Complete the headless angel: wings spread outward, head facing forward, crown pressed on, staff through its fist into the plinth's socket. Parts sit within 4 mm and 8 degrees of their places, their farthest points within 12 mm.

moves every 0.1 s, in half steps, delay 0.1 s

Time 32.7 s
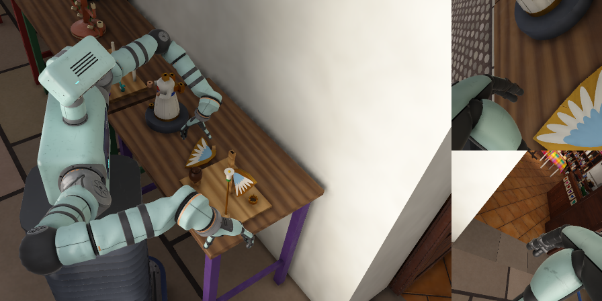C546 R516733399500600500599500516080t513490603i518589604m503590605e425696368 L491830583522595478592473473081t513519599i518402599m503401600e453736609

L513522507509496513500t501503497
L513524507509498515500t501501499
L514524505509498515500
L516522505509496513500
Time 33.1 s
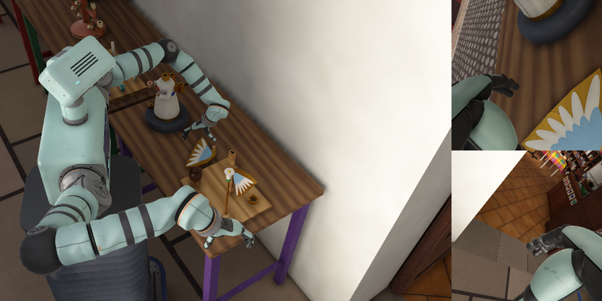C546 R516733399500600500599500516080t513490603i518589604m503590605e425696368 L494836584511598485595485474081t512526594i518396595m503395596e460742602

L515522507509496513500
L513522507509498513500
L511522507509498513500
L511520507509498511500
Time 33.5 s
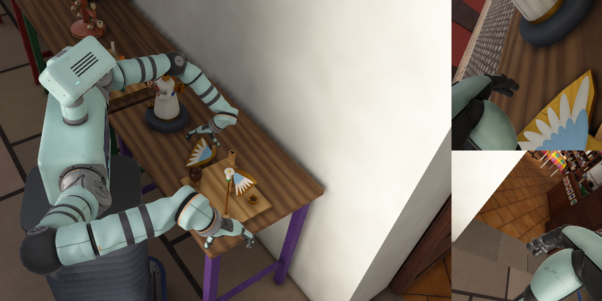C546 R516733399500600500599500516080t513490603i518589604m503590605e425696368 L498842586501600492597497476081t513525594i518396595m503395596e467749593

L506510502506498504500
hold
hold
hold
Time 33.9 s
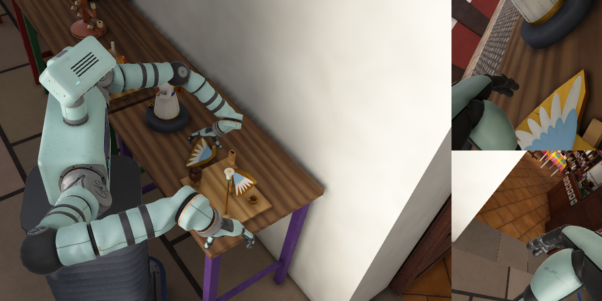C546 R516733399500600500599500516080t513490603i518589604m503590605e424696368 L499845587496600496597503477081t513525594i518396595m503395596e470754587

L498510502
L496526502
L496534502
L496534500
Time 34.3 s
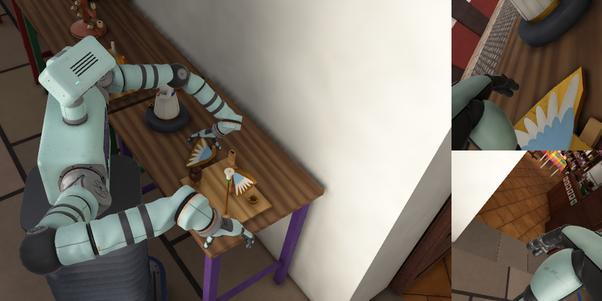C546 R516733399500600500599500516080t513490603i518589604m503590605e425696368 L499848587496600496597503477081t513525594i518396595m503395596e470756586

L496532500
L496528500
L496516500
hold
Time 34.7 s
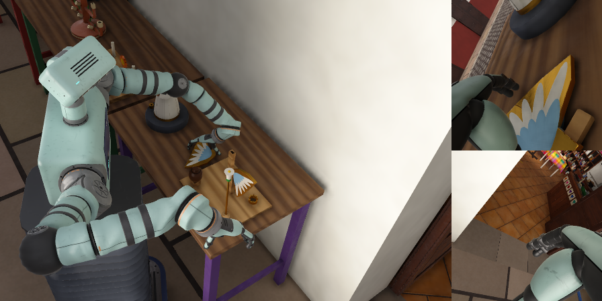C546 R516733399500600500599500516080t513490603i518589604m503590605e424696368 L499855587496600495597503477081t513525594i518396595m503395596e469763582

hold
hold
Lt500495503i500506504m500506504
hold
Lt500496503i500506504m500506504
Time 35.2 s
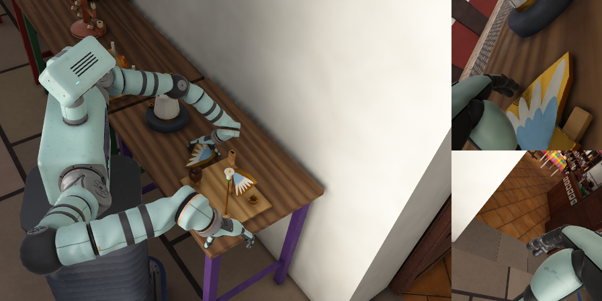C546 R516733399500600500599500516080t513490603i518589604m503590605e425696368 L499856586496600496597503477081t513525595i518397595m503396597e469764581

Li500506503m500505503
Lt500499501i500505503m500505503
Lt500498501i500505503m500505503
Lt500497502m500505503
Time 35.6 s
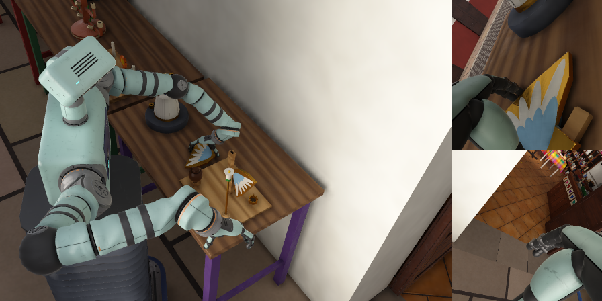C546 R516733399500600500599500516080t513490603i518589604m503590605e425696368 L499856586496600496597503477081t513520598i518405600m503403601e469764581

Lt500496502i500504503m500505503
Lt500496502i500505503m500505502
Lt500501499i500506503m500501500
Lt500494502i500505501m500503500
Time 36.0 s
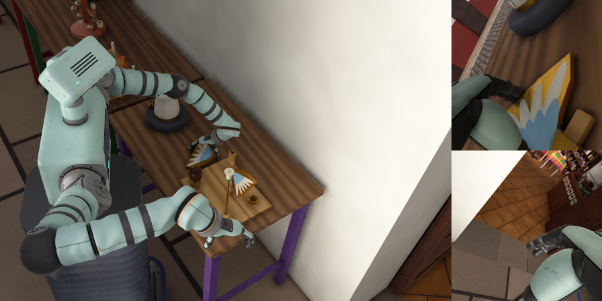C546 R516733399500600500599500516080t513490603i518589604m503590605e425696368 L499856586496600496597503477081t513518599i518408603m503407604e469764581

Lt500487504i500508502m500506501
Lt500480505i500512502m500508501
Li500512503
Li500513504
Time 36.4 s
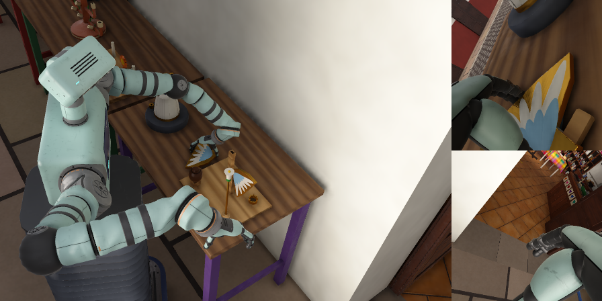C546 R516733399500600500599500516080t513490603i518589604m503590605e425696368 L499856586496600496597503477081t514515601i518408603m503407604e469764581

R496496502 Lt499485504m500510502
hold
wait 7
L498502502
L498506502
